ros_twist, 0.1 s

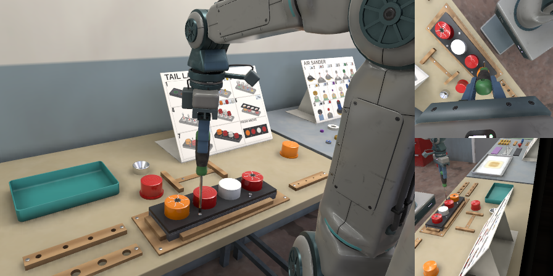R 374 36 1079, 1 -1 -100, -82 57 -1, 31. Base. Camera -117 388 1351, 74 -55 -40, -57 -82 6

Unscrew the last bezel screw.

twist: {linear: {x: 0.001, y: -0.001, z: -0.040}, angular: {x: -0.01, y: 0.02, z: 0.29}}
gripper: {position: 0.000}
cmd_vel: {linear: {x: 0.000, y: 0.000}, angular: {z: 0.00}}
